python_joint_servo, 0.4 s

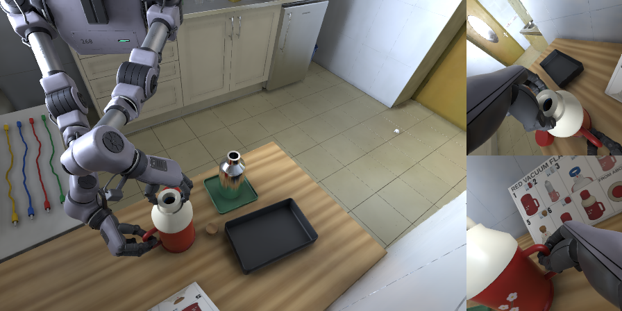R joints 49 -18 35 51 -36 4, 712 116 88, 3 91 -42, 100 -4 0, 0, tips 15 45 123, 21 52 125, 5 49 125, -12 43 56, -28 40 51. L joints 69 -18 26 -42 -108 103, 671 185 223, 0 0 -100, 8 -100 0, 52, tips 12 -10 124, 23 -78 125, 5 -77 125, -12 -43 56, -28 -40 51. Torso joints 381. Base. Camera 1031 241 776, -65 18 -74, 19 98 7
right.servo_j([0.850, -0.312, 0.604, 0.893, -0.625, 0.072])
right.gripper.move(0.000)
right.move_thumb(0.015, 0.045, 0.123)
right.move_index(0.021, 0.052, 0.125)
right.move_middle(0.005, 0.049, 0.125)
right.move_ring(-0.012, 0.043, 0.056)
right.move_little(-0.028, 0.040, 0.051)
left.servo_j([1.211, -0.308, 0.460, -0.735, -1.877, 1.793])
left.gripper.move(0.052)
left.move_thumb(0.012, -0.010, 0.124)
left.move_index(0.023, -0.078, 0.125)
left.move_middle(0.005, -0.077, 0.125)
left.move_ring(-0.012, -0.043, 0.056)
left.move_little(-0.028, -0.040, 0.051)
torso.move(0.381)
base.move(0.000, 0.000, 0.000)

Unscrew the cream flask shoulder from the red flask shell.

right.servo_j([0.850, -0.311, 0.605, 0.892, -0.627, 0.074])
right.move_thumb(0.019, 0.066, 0.112)
right.move_index(0.020, 0.038, 0.119)
right.move_middle(0.005, 0.037, 0.118)
right.move_ring(-0.012, 0.042, 0.056)
right.move_little(-0.027, 0.040, 0.051)
left.servo_j([1.216, -0.308, 0.442, -0.735, -1.872, 1.805])
left.gripper.move(0.061)
left.move_thumb(0.015, -0.005, 0.124)
left.move_index(0.024, -0.086, 0.125)
left.move_middle(0.005, -0.084, 0.125)
left.move_ring(-0.012, -0.042, 0.059)
left.move_little(-0.028, -0.039, 0.053)
